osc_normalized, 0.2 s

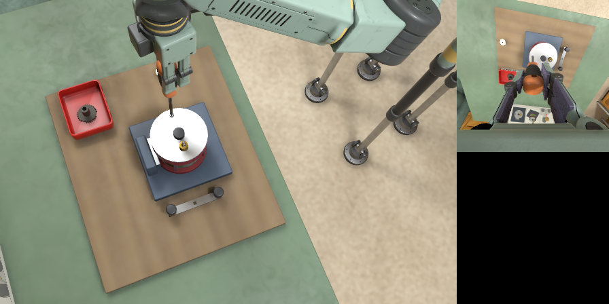R 810 35 1075, 0 0 -100, -3 100 0, 31. Base. Camera 941 377 1752, -21 -25 -95, -88 48 7

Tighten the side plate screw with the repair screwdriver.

[0.005, 0.012, 0.000, 0.004, -0.002, -0.692, 0.99, 0.000, 0.000, 0.000]
